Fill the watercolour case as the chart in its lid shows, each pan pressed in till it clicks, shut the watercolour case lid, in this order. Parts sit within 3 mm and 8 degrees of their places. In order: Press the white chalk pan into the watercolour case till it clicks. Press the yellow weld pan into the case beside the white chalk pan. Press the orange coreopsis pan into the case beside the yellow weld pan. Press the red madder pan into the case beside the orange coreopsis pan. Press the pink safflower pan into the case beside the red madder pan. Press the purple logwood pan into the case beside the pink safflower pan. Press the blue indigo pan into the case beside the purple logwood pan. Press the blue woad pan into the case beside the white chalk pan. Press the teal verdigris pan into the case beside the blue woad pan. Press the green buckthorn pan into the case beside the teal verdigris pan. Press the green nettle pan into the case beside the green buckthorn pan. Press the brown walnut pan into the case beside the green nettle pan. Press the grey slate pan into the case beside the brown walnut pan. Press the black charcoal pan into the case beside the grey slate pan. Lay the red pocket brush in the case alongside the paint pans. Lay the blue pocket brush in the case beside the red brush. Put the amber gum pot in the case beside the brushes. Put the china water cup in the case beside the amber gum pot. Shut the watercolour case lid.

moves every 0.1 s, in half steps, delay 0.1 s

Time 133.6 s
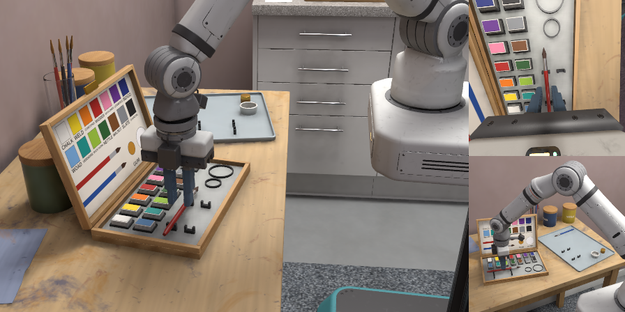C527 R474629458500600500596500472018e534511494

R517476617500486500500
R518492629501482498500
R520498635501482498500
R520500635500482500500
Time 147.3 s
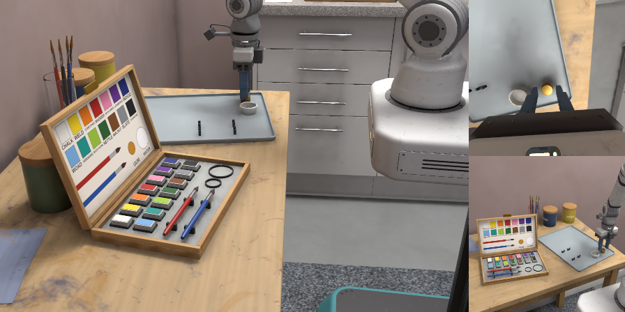C527 R503633591500600500513500599036e546496567

R500516500
hold
hold
hold
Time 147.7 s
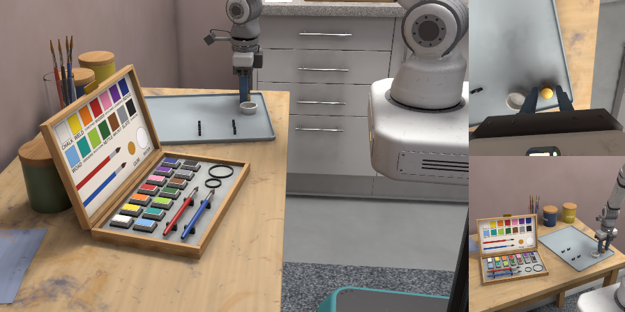C527 R503636591500600500513500599036e544498568

R500500500500500500484
hold
hold
hold
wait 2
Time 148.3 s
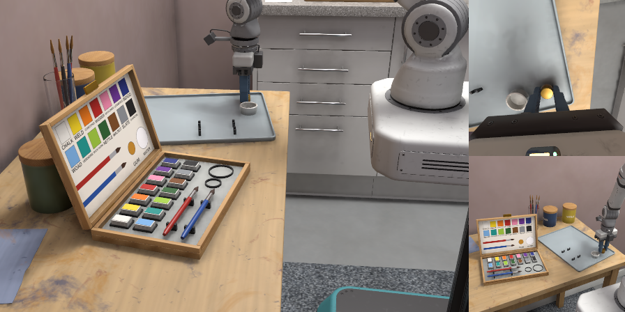C527 R503636591500600500513500599025e544498568

R500490500
R500472500500500500495
R499454483500502500500
R494444449500508500500
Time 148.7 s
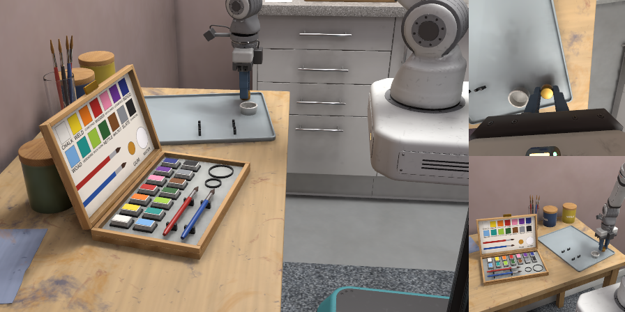C527 R503633591500600500513500599024e545496567

R487452414500520500500
R482472385500534500500
R480490370500544500500
R480498365500550500500
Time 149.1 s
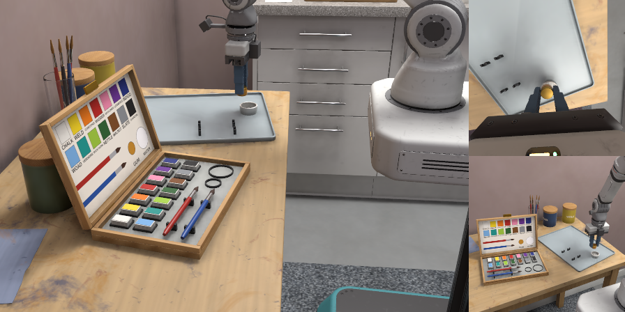C527 R500624571500600501531499595024e550490555

R480500365497552501500
R480500365497550501500
R479500364499550502500
R480502362500550500500
